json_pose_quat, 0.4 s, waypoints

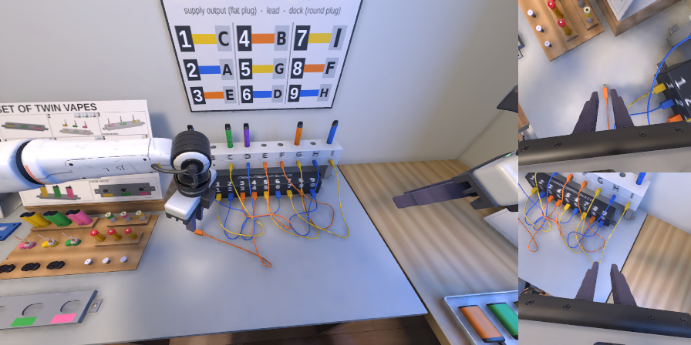R 362 -327 217, 44 17 -88, 34 -94 -1, 26. L 429 159 72, 9 24 -97, 94 -34 0, 26. Base. Head -4 42. Camera 153 -5 499, 74 -5 -67, -6 -100 0
{"right": {"position": [0.362, -0.327, 0.217], "rotation": [0.045, -0.956, -0.168, -0.236], "gripper": 0.026}, "left": {"position": [0.429, 0.159, 0.072], "rotation": [0.074, -0.811, -0.570, -0.108], "gripper": 0.026}, "base": [0.000, 0.000, 0.000], "head": [-0.062, 0.739]}

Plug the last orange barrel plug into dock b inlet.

{"left": {"position": [0.429, 0.158, 0.018], "rotation": [0.075, -0.811, -0.571, -0.102]}}
